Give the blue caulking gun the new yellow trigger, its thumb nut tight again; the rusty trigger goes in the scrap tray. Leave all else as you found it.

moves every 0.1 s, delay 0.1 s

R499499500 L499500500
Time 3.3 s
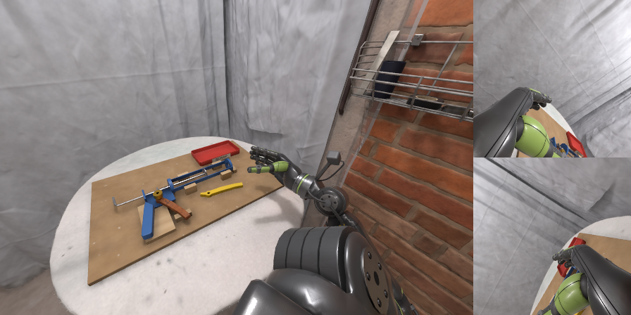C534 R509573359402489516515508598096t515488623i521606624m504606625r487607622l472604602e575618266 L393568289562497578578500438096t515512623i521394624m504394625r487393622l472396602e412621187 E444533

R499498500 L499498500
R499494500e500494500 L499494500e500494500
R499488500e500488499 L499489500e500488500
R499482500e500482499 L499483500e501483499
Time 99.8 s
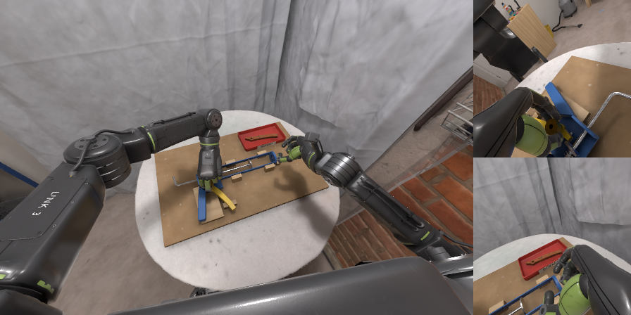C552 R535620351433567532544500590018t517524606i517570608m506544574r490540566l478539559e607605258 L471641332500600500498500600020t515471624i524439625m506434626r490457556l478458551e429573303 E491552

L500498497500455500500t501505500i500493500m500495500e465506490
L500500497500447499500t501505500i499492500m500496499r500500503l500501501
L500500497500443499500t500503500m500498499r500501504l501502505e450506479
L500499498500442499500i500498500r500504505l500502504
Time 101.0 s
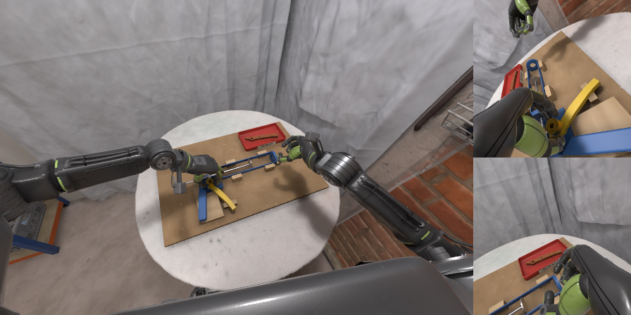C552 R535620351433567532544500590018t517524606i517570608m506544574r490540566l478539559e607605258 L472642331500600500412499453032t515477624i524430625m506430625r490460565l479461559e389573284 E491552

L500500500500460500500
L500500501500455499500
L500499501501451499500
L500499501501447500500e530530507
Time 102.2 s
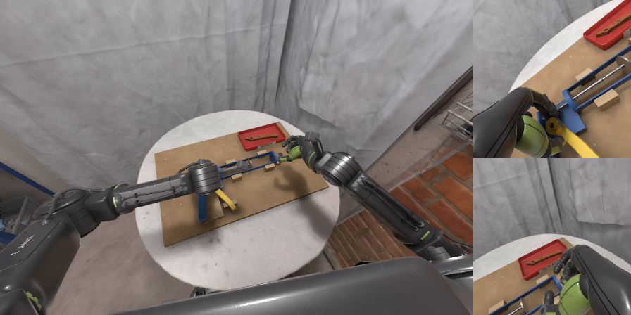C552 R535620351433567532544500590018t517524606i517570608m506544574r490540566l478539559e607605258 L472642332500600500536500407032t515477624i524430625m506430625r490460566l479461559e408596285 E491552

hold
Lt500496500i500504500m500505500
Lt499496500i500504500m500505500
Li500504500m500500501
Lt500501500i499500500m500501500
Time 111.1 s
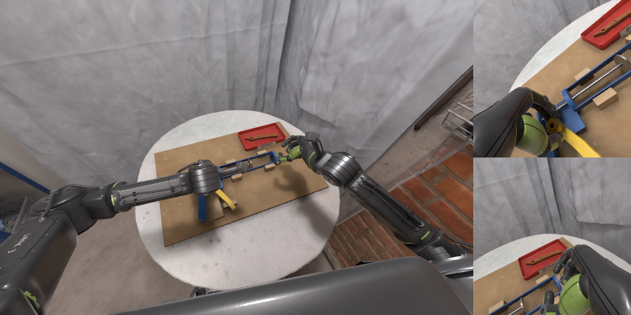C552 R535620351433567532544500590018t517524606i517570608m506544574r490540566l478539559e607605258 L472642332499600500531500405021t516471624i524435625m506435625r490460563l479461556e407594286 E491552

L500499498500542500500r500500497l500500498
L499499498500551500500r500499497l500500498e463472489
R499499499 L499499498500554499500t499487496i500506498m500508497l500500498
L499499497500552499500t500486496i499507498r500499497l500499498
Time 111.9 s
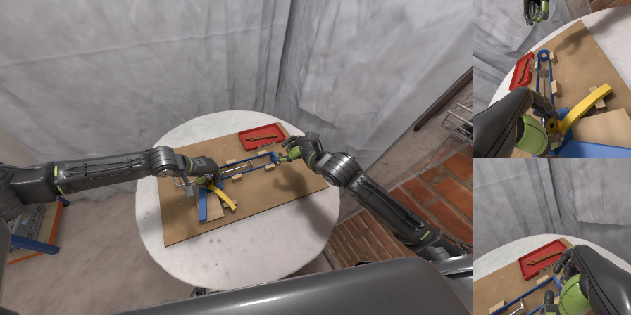C552 R535620351433567532544500590018t517524606i517570608m506544574r490540566l478539559e607605258 L472642331499600500421499439020t515471624i523436625m506435626r490459557l478459552e389572284 E491552

L499499500500531500500t499489497i499504499m500507497r500499499
L499499500500531500500t499488497i499505499
L499499500500537500500t499486496i499506498m500508497e515524505
L499499499500543500500t499484495i499507498m500509497
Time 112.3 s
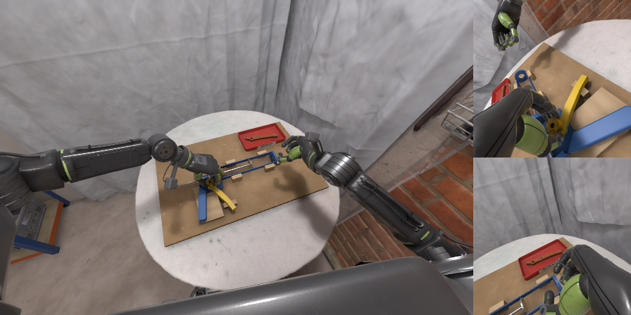C552 R535620351433567532544500590018t517524606i517570608m506544574r490540566l478539559e607605258 L472642332499600500402499481020t516471624i524436625m506435625r490457556l478458551e391569288 E491552

L499499499500549500500
L499499499500553500500t499486496i499505498m500508497
L500499499500554500500t499488497m500507497
L500499499500554501500t500486496m500508497e550495525
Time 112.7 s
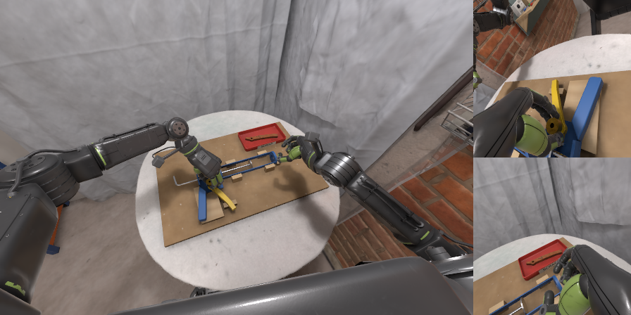C552 R535620351433567532544500590018t517524606i517570608m506544574r490540566l478539559e607605258 L472642332500600500418500557020t515471624i524436625m506435626r490457556l478458551e404576294 E491552

L500499499500555501500t500484495i499506498m500509496
L500499499500554501500t500483495e549489517
L500499499500546501500
L499499499500535501500
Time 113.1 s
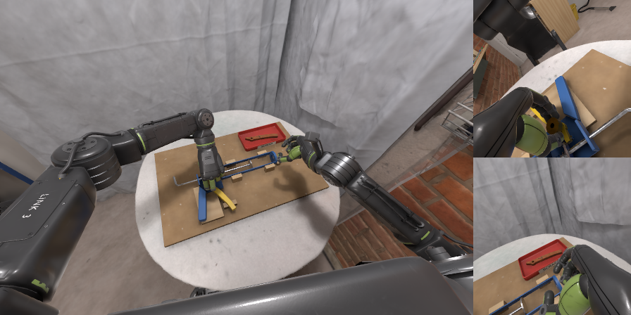C552 R535620351433567532544500590018t517524606i517570608m506544574r490540566l478539559e607605258 L472642331501600500474501597020t516471624i524436625m506436625r490457556l478458551e424573302 E491552

L499499499500521501500
Lt499486496i499505499m500508497
Lt499488496i499504499m500507497
L499499498501500500500t499489497m500506498
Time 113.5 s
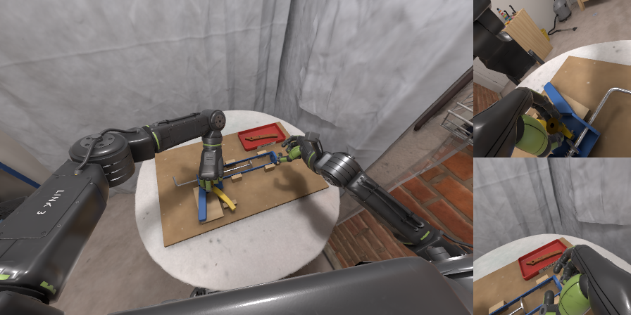C552 R535620351433567532544500590018t517524606i517570608m506544574r490540566l478539559e607605258 L472642332500600499507501600020t515471624i524436625m506435625r490457556l478458551e431572304 E491552

hold
Lt499488497
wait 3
L498499498
hold
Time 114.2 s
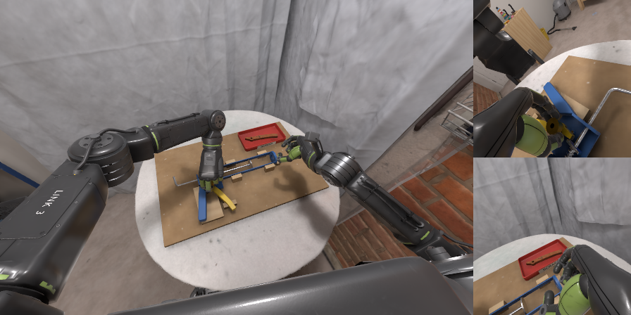C552 R535620351433567532544500590018t517524606i517570608m506544574r490540566l478539559e607605258 L472642332500600500507500600021t515471624i523436625m507435625r490457556l478458551e431572304 E491552

Lt499487496m500507497
Lt499488497i500503500m500507498
hold
L499499499500499500500t500493499i500502500m500504499
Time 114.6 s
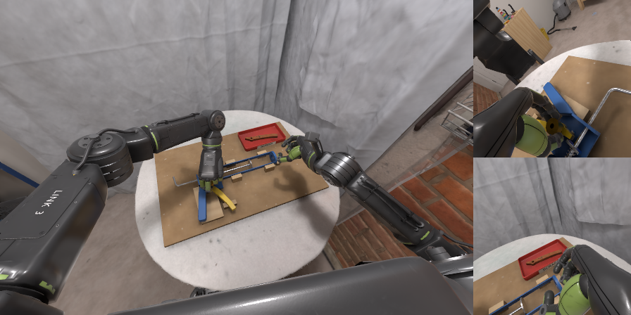C552 R535620351433567532544500590018t517524606i517570608m506544574r490540566l478539559e607605258 L472642331500600500507500600021t514472624i523436625m507435625r490457556l478458551e431572304 E491552

L499499499500496500500t500499500i500500499m500501500
L499499498500488500500t500502500i500498500m500498500e493498499
L499499498500475500500t500504500i500496500m500496500
L499499499500463500500i500495500m500496499
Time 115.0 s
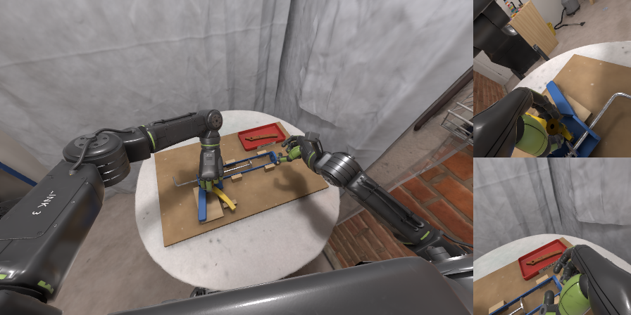C552 R535620351433567532544500590018t517524606i517570608m506544574r490540566l478539559e607605258 L472642331500600500499500600023t514473625i524436625m507435626r490457556l478458551e429572304 E491552

L499499498500452499500i500497500
L499499498501445499500t501501500i500498500m500498500r500500503l501502502e450505482
L500499498501443499500i500499500r500501504l500501503
L500498498500444499500i500499500r500502507l501502506e452500476
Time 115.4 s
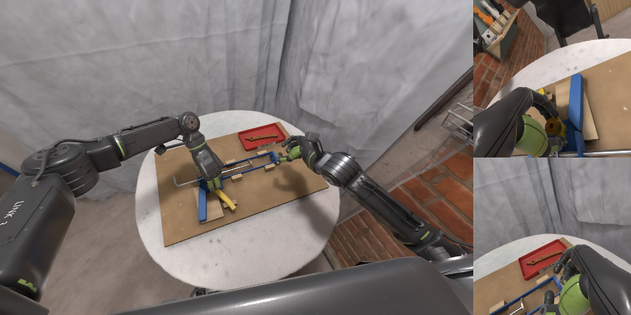C552 R535620351433567532544500590018t517524606i517570608m506544574r490540566l478539559e607605258 L472642331499600500436500577030t514476625i524432625m507431625r490457556l478459551e413574299 E491552

L500498499500444499500i500499500
L501498499501448499500r500499503l500500502
L501499499501455499500r500500502l500500502e474488484
L500499499501462499500r500500502
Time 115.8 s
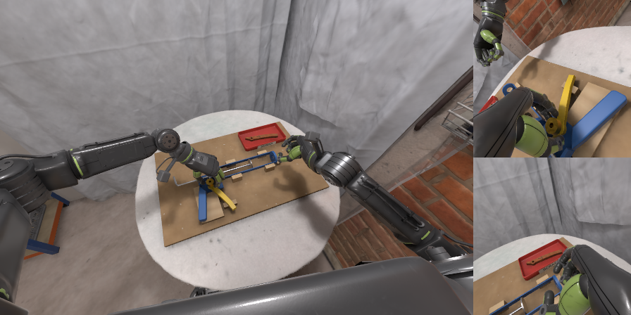C552 R535620351433567532544500590018t517524606i517570608m506544574r490540566l478539559e607605258 L472642331499600500400499499031t515476625i524431625m507430625r490459563l478460557e395573289 E491552

L501499498500465499500l501501503
L501499498499466499500l500500501e491505490
L501498498500465499500r500501501l500500501e493522486
L500499499500463500500
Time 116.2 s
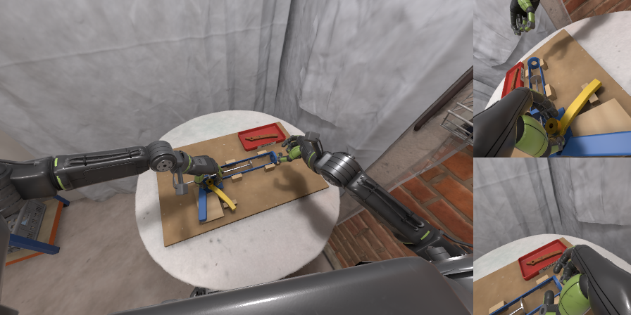C552 R535620351433567532544500590018t517524606i517570608m506544574r490540566l478539559e607606258 L472642331499600499414499449031t515476625i524430625m507430625r490459565l479461559e389570285 E491552

L500499500500459500500
L500499501501454500500
L500499501501449500500
L500499501500445500500e533531509
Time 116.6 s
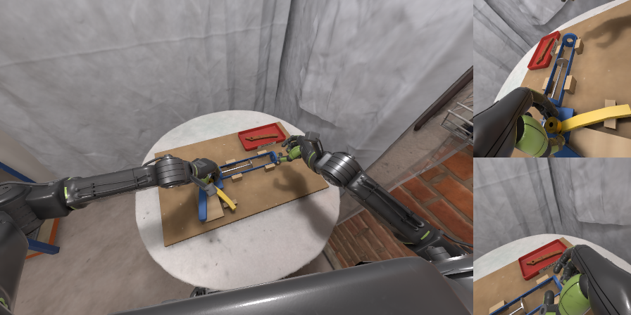C552 R535620351433567532544500590018t517524606i517570608m506544574r490540566l478539559e607605258 L472642331500600499460499408031t515476625i524430625m507430626r490460566l478461559e390582281 E491552

L500499501500447500500
L500499501501457500500
L499500499500470501500
L499500499500485501500
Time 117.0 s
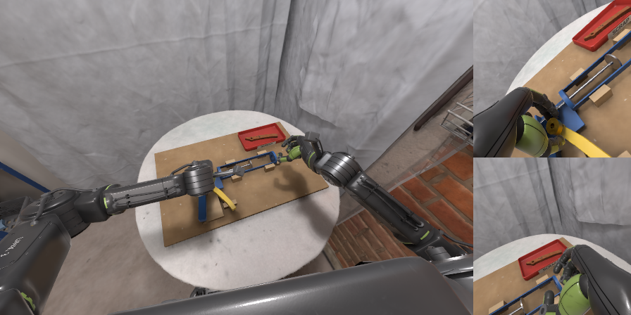C552 R535620351433567532544500590018t517524606i517570608m506544574r490540566l478539559e607605258 L472642331501600500528500404031t515476625i524430625m507430626r490460566l478461559e404594284 E491552

hold
hold
hold
Lt500494500i500504501m500506500
hold
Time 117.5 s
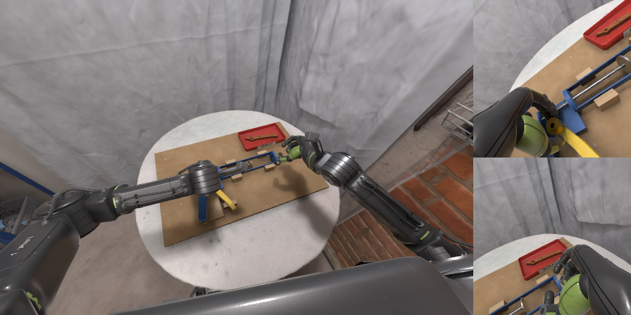C552 R535620351433567532544500590018t517524606i517570608m506544574r490540566l478539559e607605258 L472642332500600500536500407031t515476625i524430625m507430626r490460566l478461559e408596285 E491552

Li500505500
Lt500498499i500502499m500502499
Lt501492498i499504499m499504498r500500499l501500499
Lt501485496i499506498m499507497r500500497l501500497
L499499499500502500500t501483495i499507498m499509497
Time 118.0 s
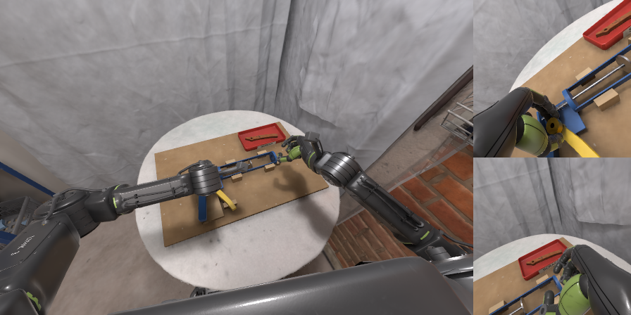C552 R535620351433567532544500590018t517524606i517570608m506544574r490540566l478539559e607605258 L472642332500600500535500407023t515472625i524435625m507434626r490460566l478461559e408596285 E491552

L499499498500509500500t501487497m500507498r500500497e491493500
L499499499500522500500t501489497i499505499r500500497l500500498
L499499499500538500500l501500498
L499499498500549500500t500488497r500500497l501499498e463474489
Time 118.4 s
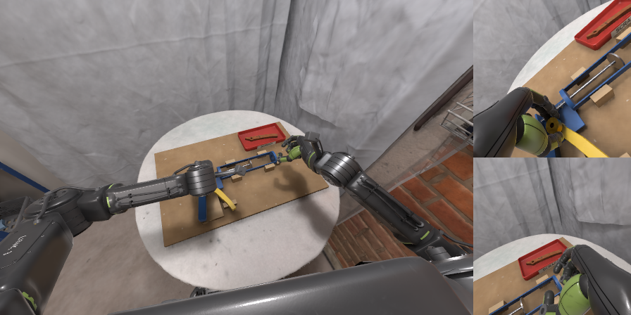C552 R535620351433567532544500590018t517524606i517570608m506544574r490540566l478539559e607605258 L472642331500600500520500402020t515471624i524436625m506435625r490460562l479461556e403594284 E491552

L499499497500554500500t500486496i499506498m500507497r500500497l500499498
L499499497500553500500t500484495i499508498m500508497l500500498
L499499497500549499500t500484495m500509497r499499497l500500498
L499499498500543499500l500499498e493463510
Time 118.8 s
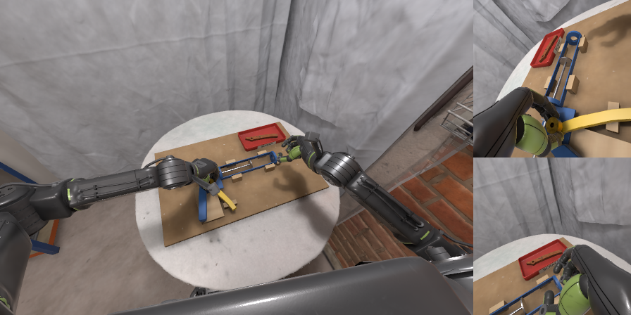C552 R535620351433567532544500590018t517524606i517570608m506544574r490540566l478539559e607605258 L472643331499600500448499415020t516470624i523435625m506434625r491460559l479460554e390582281 E491552

L499499499500538500500m500510496
L499499499500533500500
L499499499500532500500t501485496r500498499l500499499
L499499499500532500500t500490497i499505498m500507497
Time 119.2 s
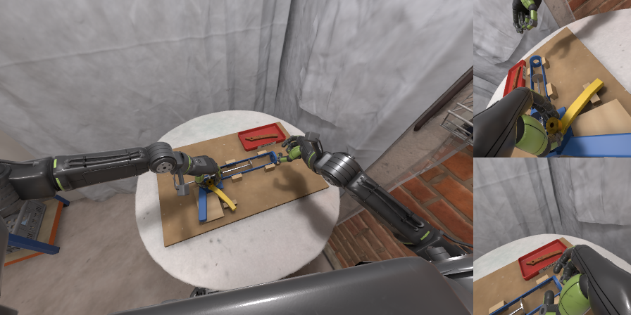C552 R535620351433567532544500590018t517524606i517570608m506544574r490540566l478539559e607605258 L472642331499600500410499457020t515470624i523436625m506434625r490459557l478459552e389569285 E491552

L499499499500536500500e514507510
L499499499500540500500t500488496i499506498
L499499499500545500500t500489497i500505499r500499500
L499499499500551500500
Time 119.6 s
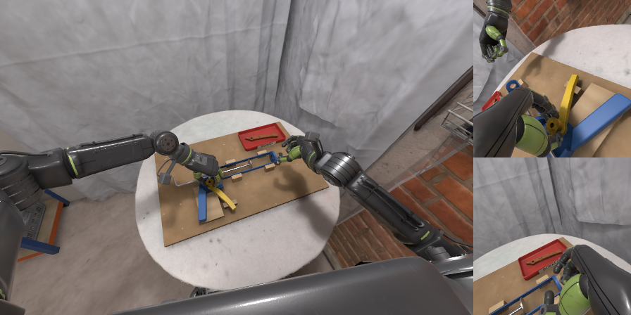C552 R535620351433567532544500590018t517524606i517570608m506544574r490540566l478539559e607605258 L472642331499600500400499500021t515471624i523435625m507434625r490458556l478458551e395571289 E491552

L500499499500554500500e544501524
L500498499500554501500
L500498499501554501500t500487497i499505499
L499499499501554501500t500485495i499506498m499508497e549495517
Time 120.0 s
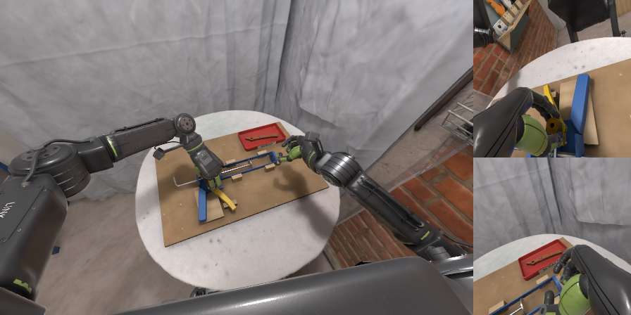C552 R535620351433567532544500590018t517524606i517570608m506544574r490540566l478539559e607605258 L472642331500600500434500575021t515471624i524436625m507435625r490457556l478458551e412573299 E491552

L499499499500549501500t500483495i499507498
L499498499500539501500
L499498499500525501500
L499499499501511501500m500508497
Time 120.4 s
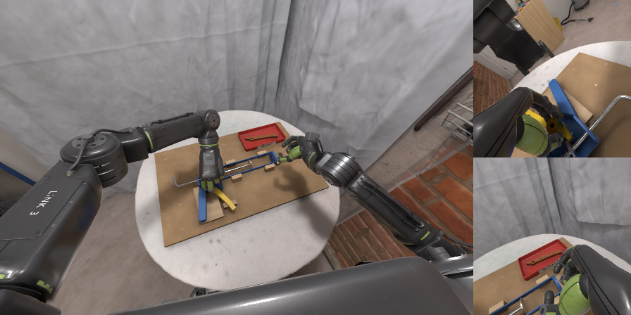C552 R535620351433567532544500590018t517524606i517570608m506544574r490540566l478539559e607605258 L472642331500600499498501600020t515471624i524436625m506435625r490457556l478458551e429572304 E491552

Lt500486496i499506498m500507498
Lt500489497i499504499m500506498
hold
L499498499500498500500t500495499i499502500m500503499
